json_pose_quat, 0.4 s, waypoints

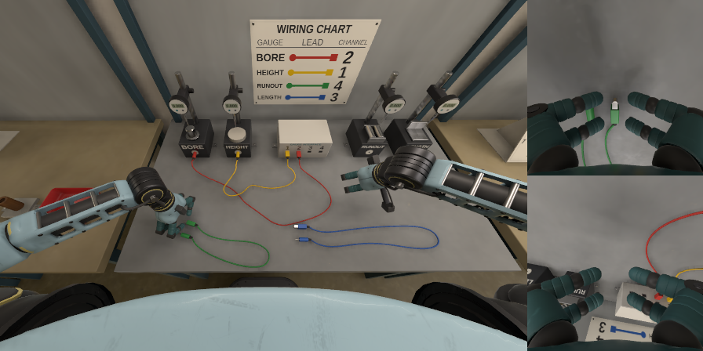R 425 -300 112, 41 -6 -91, -15 98 -14, 29, tips 19 -23 109, 19 23 109, -19 22 109, -19 -22 109. L 333 264 21, -1 0 -100, 96 -29 -1, 26, tips 19 21 109, 19 -21 109, -19 -21 108, -19 21 109. Base. Head 0 57. Camera 122 0 618, 54 0 -84, 0 -100 0
{"right": {"position": [0.425, -0.300, 0.112], "rotation": [0.205, -0.089, 0.973, -0.051], "gripper": 0.029, "thumb": [0.019, -0.023, 0.109], "index": [0.019, 0.023, 0.109], "middle": [-0.019, 0.022, 0.109], "ring": [-0.019, -0.022, 0.109]}, "left": {"position": [0.333, 0.264, 0.021], "rotation": [0.002, -0.803, -0.597, 0.004], "gripper": 0.026, "thumb": [0.019, 0.021, 0.109], "index": [0.019, -0.021, 0.109], "middle": [-0.019, -0.021, 0.108], "ring": [-0.019, 0.021, 0.109]}, "base": [0.000, 0.000, 0.000], "head": [-0.002, 0.999]}

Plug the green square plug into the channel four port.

{"right": {"position": [0.425, -0.301, 0.113], "rotation": [0.204, -0.089, 0.974, -0.050], "gripper": 0.030, "middle": [-0.019, 0.023, 0.109], "ring": [-0.019, -0.023, 0.109]}, "left": {"position": [0.332, 0.264, -0.010], "rotation": [0.002, -0.803, -0.596, 0.005], "gripper": 0.019, "thumb": [0.019, 0.018, 0.109], "index": [0.019, -0.017, 0.108], "middle": [-0.019, -0.018, 0.109], "ring": [-0.019, 0.017, 0.108]}, "head": [-0.004, 0.998]}
